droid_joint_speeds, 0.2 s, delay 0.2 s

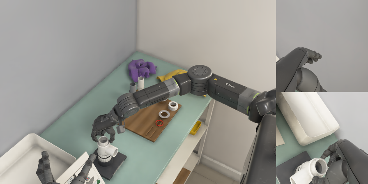R joints 83 23 -92 74 64 -53 36, 611 -54 156, -1 -1 -100, 92 40 -1, 28, tips 15 17 124, 15 77 126, 6 43 74, -10 40 65, -22 40 58. L joints 30 38 16 120 69 -54 88, 484 280 521, 42 -89 17, -90 -43 -1, 96, tips 15 12 123, 21 -106 124, 4 -106 125, -13 -107 122, -28 -104 102. Torso joints 363. Base. Camera 139 614 1142, 32 -68 -66, -90 -44 2

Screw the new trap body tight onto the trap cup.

[-0.20, -0.24, 0.51, -0.80, 1.15, -0.49, -2.51, 0.70, 0.000, 0.000, 0.000, 0.000, 0.000, 0.000, 0.000, 0.000, 0.000, 0.000, 0.000, 0.000, -0.002, -0.005, 0.004, 0.00, 0.00, 0.00, 0.00, 0.00, 0.00, 0.00, 0.00, 0.000, 0.000, 0.000, 0.000, 0.000, 0.000, 0.000, 0.000, 0.000, 0.000, 0.000, 0.000, 0.000, 0.000, 0.000, -0.001, 0.000, 0.000, 0.00]
